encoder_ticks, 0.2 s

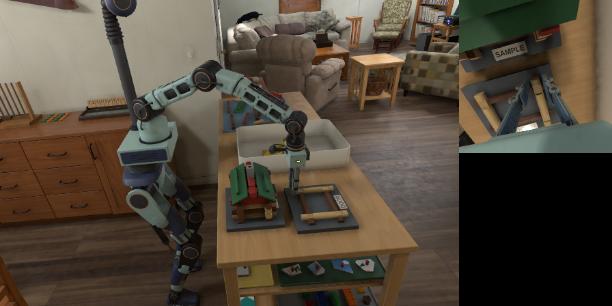R joints 31 60 6 62 -2 60 -27, 599 -283 60, 0 7 -100, 0 100 7, 33. Torso joints 388. Base. Camera 381 -1233 764, -2 87 -49, 100 -3 -9
2402,2732,2120,2749,2022,2736,1745,33,388,0,0,2048

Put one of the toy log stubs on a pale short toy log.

2386,2679,2128,2800,2024,2736,1752,33,388,0,0,2048
